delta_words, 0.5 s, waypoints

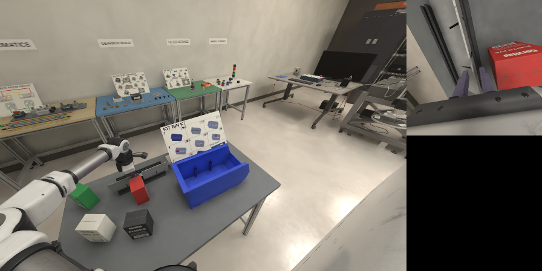R -368 592 455, -5 100 8, 52 9 -85, 25. Base. Head -28 36. Camera 685, 0 59 81, 100 0 0

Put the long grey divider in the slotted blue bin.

R down 4 away 1 close 25
